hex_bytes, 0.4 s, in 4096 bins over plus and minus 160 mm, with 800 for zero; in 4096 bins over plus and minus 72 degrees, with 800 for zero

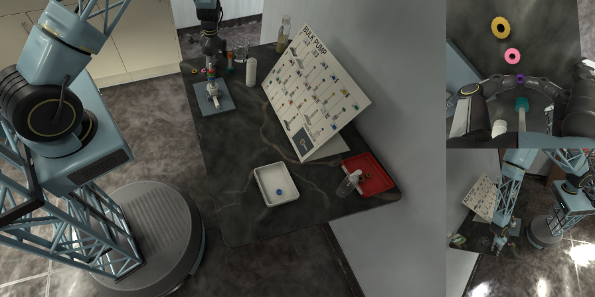R -76 792 976, 0 100 0, 23 0 97, 10, tips 0 -18 158, 30 108 170, 0 15 160, -30 107 170. Camera 1551, -3 83 55, 100 4 0

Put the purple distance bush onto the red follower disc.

7B66BA489800800800FFF8008008008007A28318008008008007B5830
